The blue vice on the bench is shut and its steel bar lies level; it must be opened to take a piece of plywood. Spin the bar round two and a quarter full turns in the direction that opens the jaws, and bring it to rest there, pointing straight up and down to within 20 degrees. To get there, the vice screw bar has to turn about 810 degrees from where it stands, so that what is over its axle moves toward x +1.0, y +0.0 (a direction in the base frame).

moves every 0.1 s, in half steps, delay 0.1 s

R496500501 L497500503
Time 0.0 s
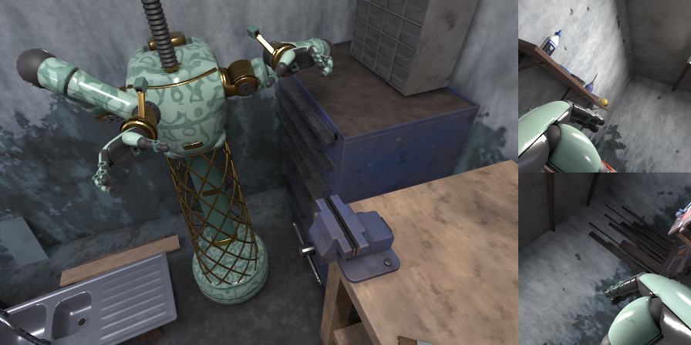C543 R449569333568488428427502431081t513490603i518589604m503590605e390551390 L512557370469504405411535530081t513510603i518411604m503411605e538584458

Lt506497501i500497499m500499500
Lt531478501i501492497m500492499
L496498501t549452489i503479488m500481496
Lt544430472i504473481m500470487
R497500503 Lt512423460i504476481m500470483
Lt489442467i502485486m500483489
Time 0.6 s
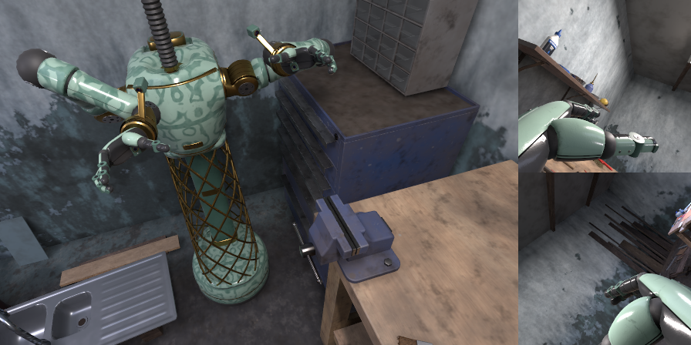C543 R449569333568488428427502431081t513490603i518589604m503590605e390551390 L512557370469504405411535530066t560471596i520393595m503393601e538584458

Lt484470482i501497497m500492493
Lt489491497i499503503
Lt495506506i494523518m500518511
Lt492518510i492550524m500563512
Lt483530508i493568518m501585484
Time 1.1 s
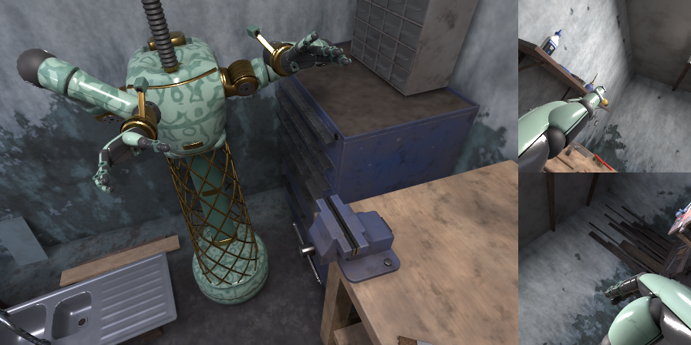C543 R449569333568488428427502431081t513490603i518589604m503590605e390551390 L512557370469504405411535530023t551417566i521386589m503377591e538584458

Lt473537499i497555507m502567465
Lt476531495m502532465
Lt484519495m501507484
Li500503499m500502494
Lt498501499i501506498m500502496
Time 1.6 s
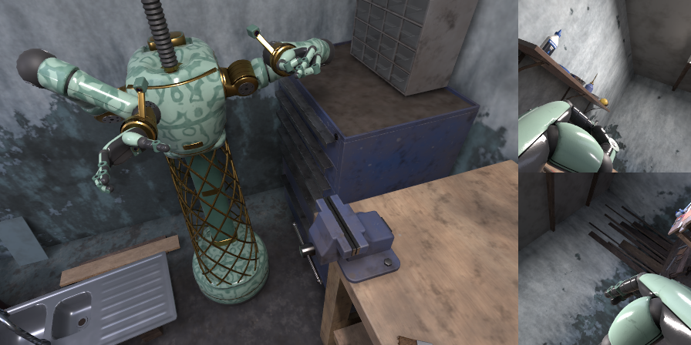C543 R449569333568488428427502431081t513490603i518589604m503590605e390551391 L512557370469504405411535530000t522459570i514453606m505463568e538584458

Lt507489506m500502504
Lt507489506m499495510
Lt508497510m499495510
Lt510514514m499494510
Lt511521514m500492510
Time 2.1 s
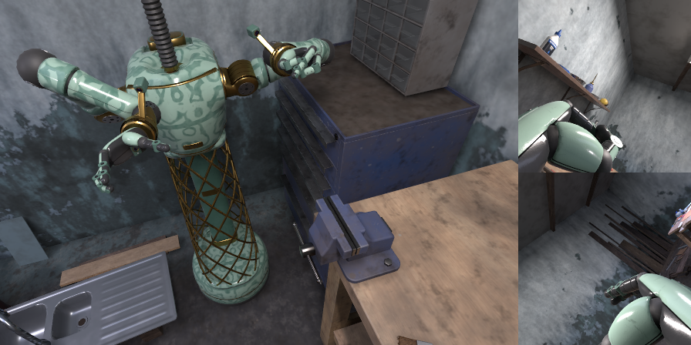C543 R449569333568488428427502431081t513490603i518589604m503590605e390551390 L512557370469504405411535530000t527454576i515459605m504461574e538584458

Lt512518512m500492509
Lt513517508m500490509
Lt513515505m500489508
Lt513516502m500488507
Lt512516501m500487506
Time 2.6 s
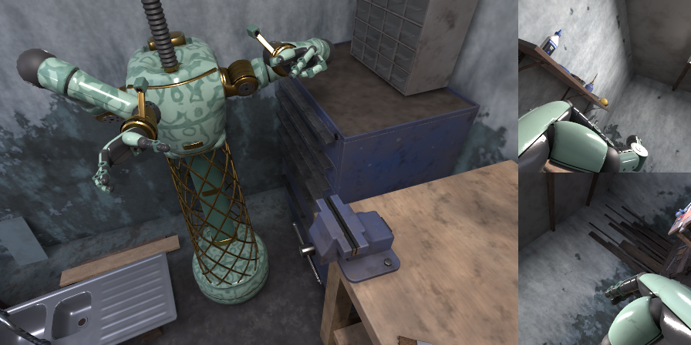C543 R449569333568488428427502431081t513490603i518589604m503590605e390551390 L512557370469504405411535530011t544479593i515463603m504449588e538584458

Lt510516499m500487505
Lt509514498m500486504
Lt509513496m500485503
Lt507513495m500485502
Lt507512493m500484501
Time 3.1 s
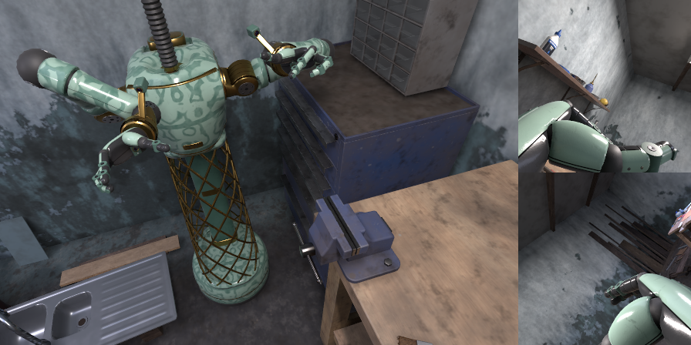C543 R449569333568488428427502431081t513490603i518589604m503590605e390551390 L512557370469504405411535530043t560502593i515463603m504429596e538584458

L493498505t508509491m500484499
Lt509504491i499496501m500485498
Lt509501492m500488499
Lt509498492m500491500
Lt509497492m500494500
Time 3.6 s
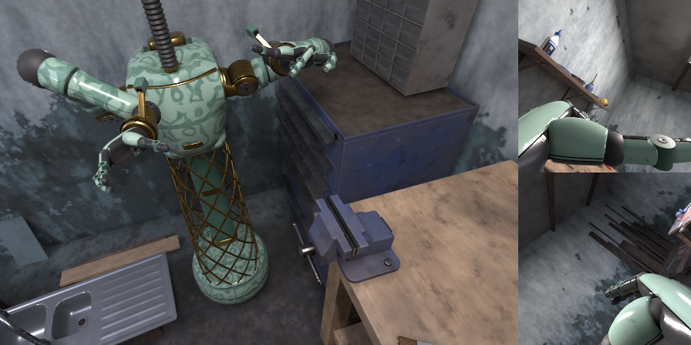C543 R449569333568488428427502431081t513490603i518589604m503590605e390551390 L511557371469504405411535530066t573513581i515463604m504406596e538584458

L496502501501500497500t509496491m500494500
L495510498504500494500t508497492m500494500
L493518494510498487500t507497492m500495500
L492528490515498479500t507497491m500495500
L490538487519498473500t508496490m500495500e503502492
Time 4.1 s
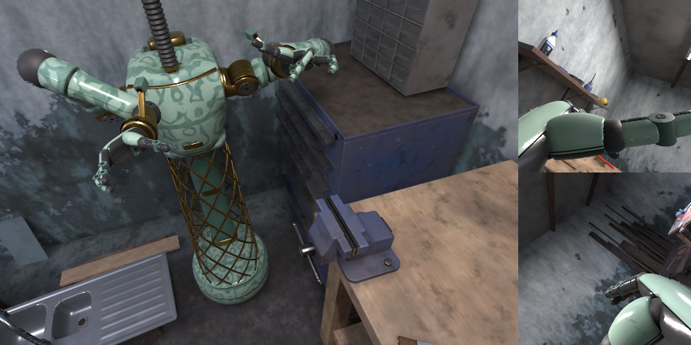C543 R449569333568488428427502431081t513490603i518589604m503590605e390551390 L511559370470509405413539531067t586509569i515463604m504396596e538584457

L488542486520498470500t506496491m500495499e503502486
L486542486521498472500t506495490m500495499
L486540486521500472500t506495489m500494499
L484540487520500470500m500495499
L485540489520498470500t504496492m500495498
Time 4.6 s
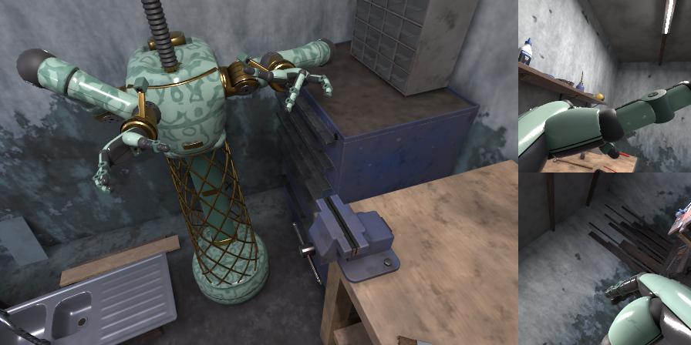C543 R449569333568488428427502431081t513490603i518589604m503590605e390551390 L509571365477533409425554539064t596502554i515462604m504388595e538583454

L485542489521498472500t504495489m500494497
L482542488521498472500t504494488
L482542488521498472500t504494488m500495497
L482540488521498472500t503495490m500495497
L482542488521498472500t502496493
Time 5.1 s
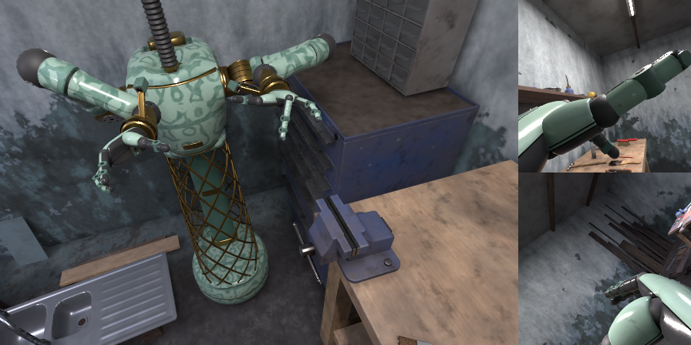C543 R449569333568488428427502431081t513490603i518589604m503590605e390551390 L505584362491555417441564549061t602495538i515462604m504379592e536577448

L482542488520498470500m500496497
L482542488520498470500m500496497
L482544488521498472500t500500499m500496497
L482544488519498473500
L480542489521498472500m500499499
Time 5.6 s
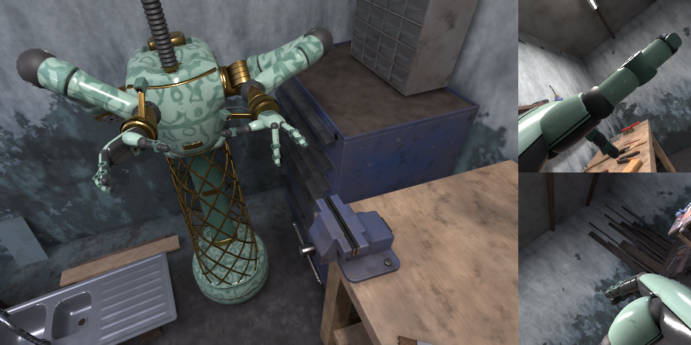C543 R449569333568488427427502432081t513490603i518589604m503590605e390551390 L502596358510570429458567561061t604491531i515462604m504372587e531569437

L481544490521498472500
L481544490521500472500
L481544490521500472500
L483544490521498472500
L483546490521498472500
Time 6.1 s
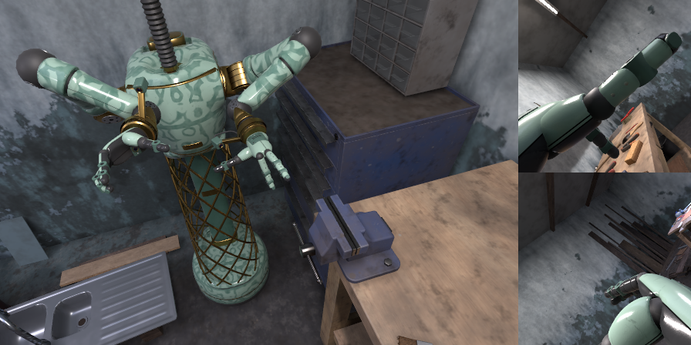C543 R449569333568488427427502432081t513490603i518589604m503590605e390551391 L498609355531577444475564573062t604491531i515462604m504371586e521564423

L483546490521498472500
L483546490521498472500
L484546491519498473500
L486548493519498473500
L486548493521500472500
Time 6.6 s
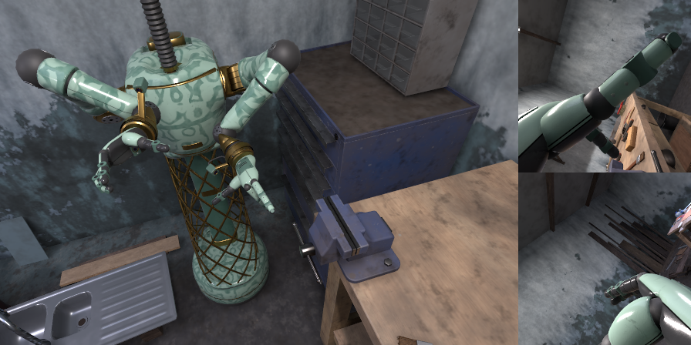C543 R449569333568488427427502432081t513490603i518589604m503590605e390551391 L495622352553575460489553584062t604491531i515461604m504371586e508565409

L488548492521500472500
L491548493521498472500
L491550495521498472500
L494550496521500472500
L499550498519500473500
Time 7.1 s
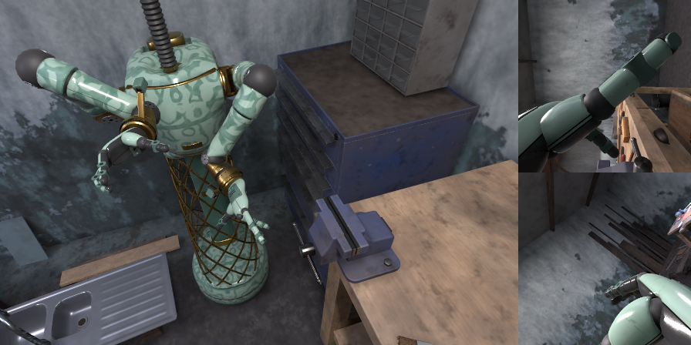C543 R448569333568488427427502432081t513490603i518589604m503590605e390551391 L493635350573564475500537593062t604491531i515461604m504371586e494573399

L504550500519498473500e473550481
L510546503519498473500
L515538505516500476500
L518528508514500481500
L518516508512498487500
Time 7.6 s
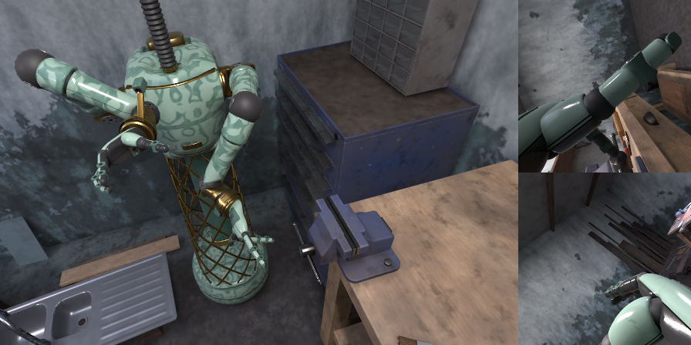C543 R448569333568488428427502431081t513490603i518589604m503590605e390551391 L495647349588546486506519598062t604491531i515461604m504371586e486585394

L514508507507498491500
L507504506
hold
hold
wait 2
L503500503
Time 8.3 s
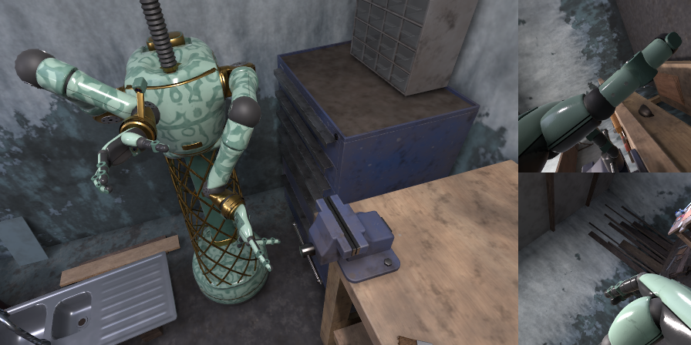C543 R448569333568488428427502431081t513490603i518589604m503590605e390551391 L498650350591540489506513599062t604491531i515461604m504371586e486587394

hold
hold
L506500504
L533506508
L562514514
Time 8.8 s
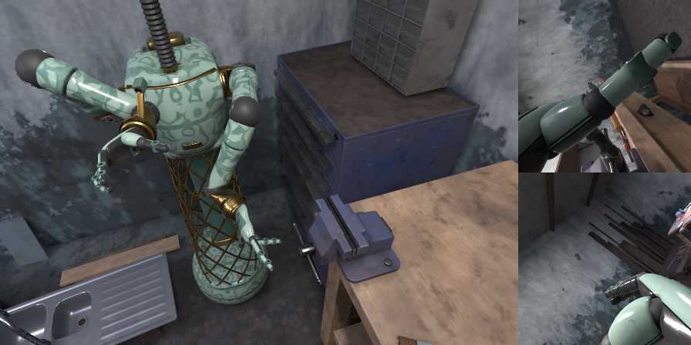C543 R448569333568488428427502431081t513490603i518589604m503590605e390551391 L500650351591540489506513599062t604491531i515460604m504371586e486587394

L562514516
L550506517
L528484517
L512462513
L504440499
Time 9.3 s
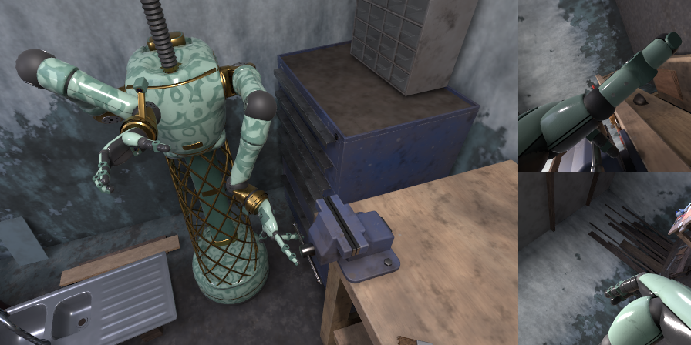C543 R449569333568488428427502431081t513490603i518589604m503590605e390551391 L513650354591540489507513599062t604491531i515460604m504371586e494585396

L504424479499500498500e514448518
L511426452
L518444428
L522480409
L522520405
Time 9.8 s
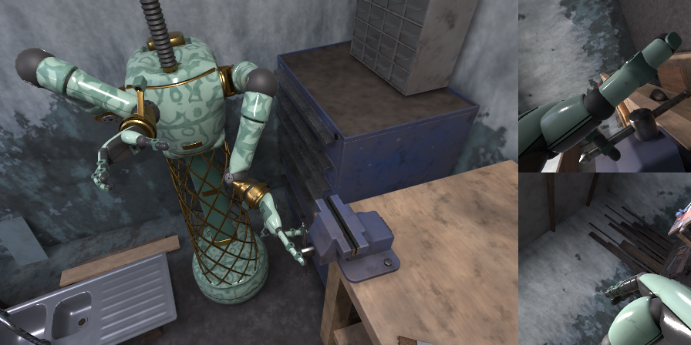C543 R448568334568488428427502431081t513490603i518589604m503590605e390551391 L515635343591540489506512599059t604491531i516467602m504371586e496574399

L519564423
L512594450
L501606491
L491600532
L480572568
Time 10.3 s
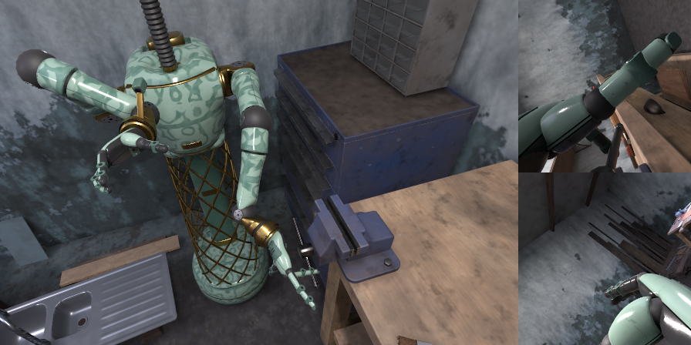C543 R448569333568488427427502432081t513490603i518589604m503590605e391551390 L518653330591539489506513599062t604491531i515460604m504371586e491595394

L472536596e509494501
Re499502498 L470492603e514466503
R496494512 L473454595e515446505
R496494512 L482418568
L493396535
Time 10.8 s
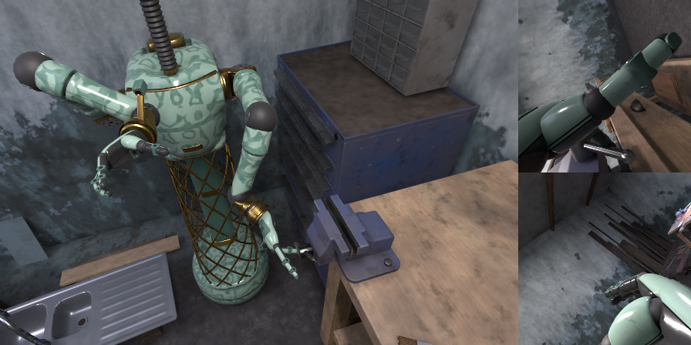C543 R448569332568488427427502431081t513490603i518589604m503590605e390551391 L512654350591541488508512599066t604491531i514454606m504371586e494590395

L505398491
L516416453
L523456418
L525494397
R504508490 L524538404
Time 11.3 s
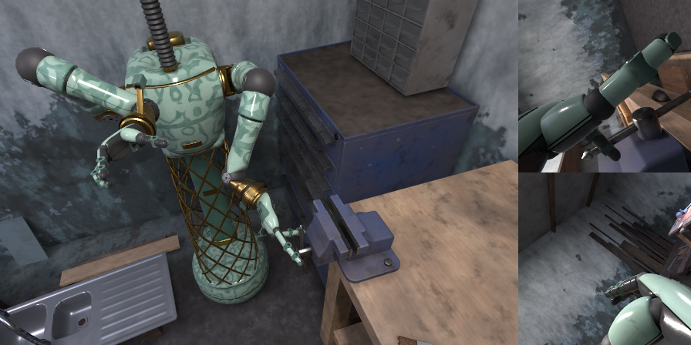C543 R448568335568487428427502431081t513490603i518589604m503590605e390551391 L514634342591540489506513599059t604491531i516467602m504371586e495575399

R505506491 L518572422
L508598460
L497606499
R500500500 L485592543
R500498504 L477566578e508516503
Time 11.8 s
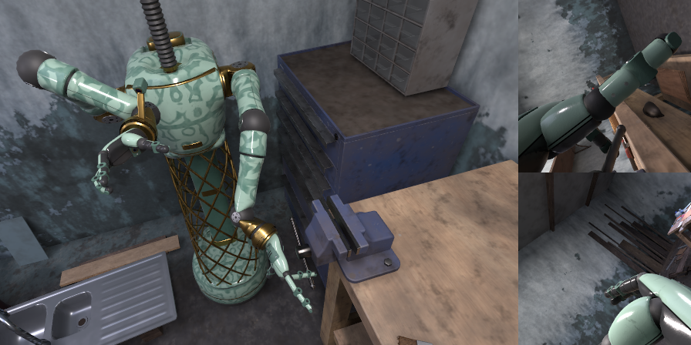C543 R449569332568488427427502432081t513490603i518589604m503590605e391552390 L516654330591539489506512599063t604491531i514460605m504371586e490597394

R498496512 L471524600e513484501
Re503502497 L471486604e513460501
L477444587e513436506
R497494514 L485412564e511424511
L496402527e511422517
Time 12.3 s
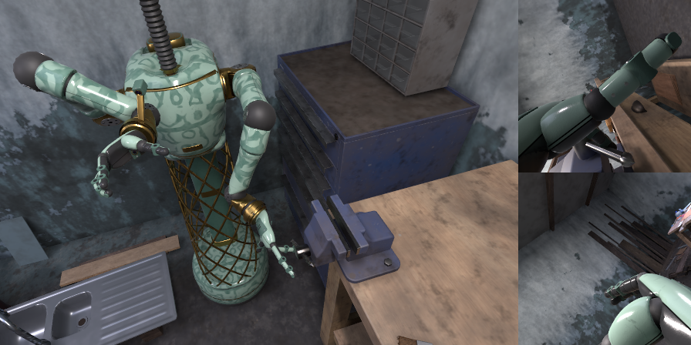C543 R449569332568488427427502431081t513490603i518589604m503590605e390551391 L510653350591541488508512599065t604491531i514455606m504371586e493589395

L504408494e509438518
L511432470e507464512
L514458455
L513480456
L506490467
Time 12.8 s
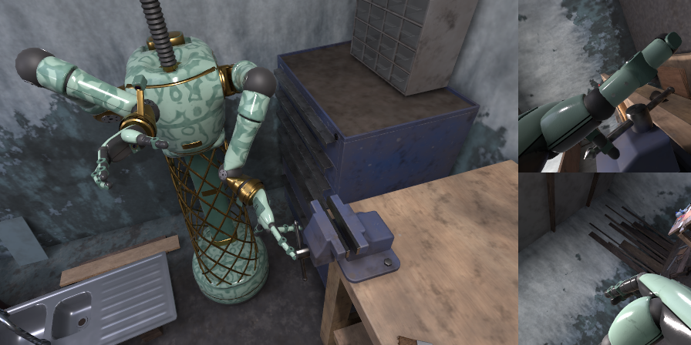C543 R448568334568488428427502431081t513490603i518589604m503590605e390551391 L511634347591540489506513599061t604491531i515463603m504371586e495574399

R502502499 L491494482500500500500
L471490492
L443480493
L420472489
L420468489
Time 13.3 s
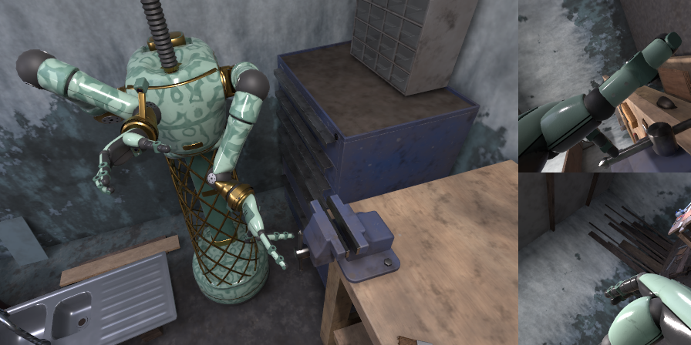C543 R449569333568488427427502432081t513490603i518589604m503590605e390551390 L503631341591540489506512599062t604491531i515461604m504371586e491574398

L434470490
L463480493
hold
R503500503
hold
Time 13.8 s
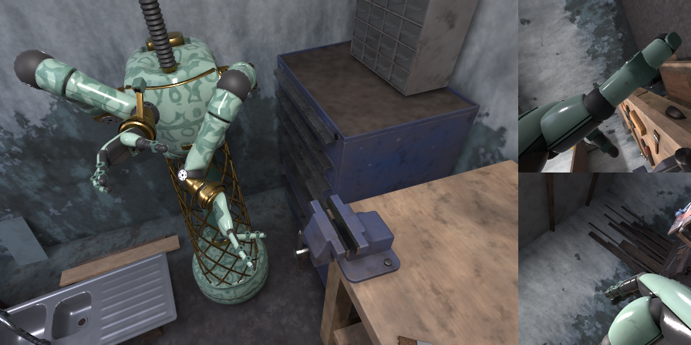C543 R448569333568488428427502431081t513490603i518589604m503590605e390551390 L491626339591540489506512599062t604491531i515461604m504371586e482573398

hold
hold
hold
hold
hold
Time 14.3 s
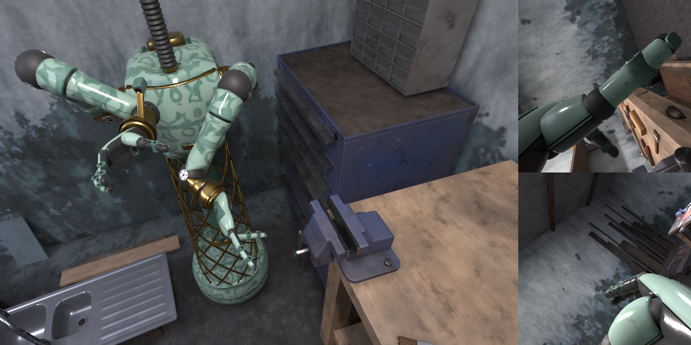C543 R448569333568488428427502431081t513490603i518589604m503590605e390551390 L492626339591540489506512599062t604491531i515461604m504371586e482573398

hold
hold
hold
hold
hold
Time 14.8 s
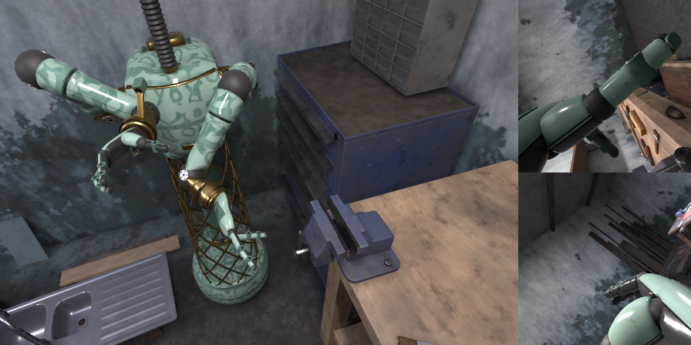C543 R448569333568488428427502431081t513490603i518589604m503590605e390551390 L492626339591540489506512599062t604491531i515461604m504371586e482573398

hold
hold
hold
hold
hold
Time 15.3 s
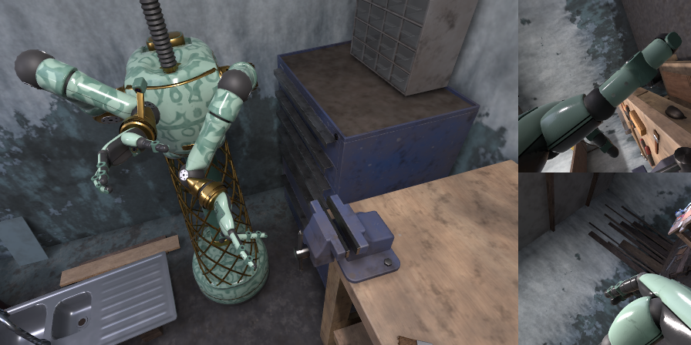C543 R448569333568488428427502431081t513490603i518589604m503590605e390551390 L492626339591540489506512599062t604491531i515461604m504371586e482573398

done
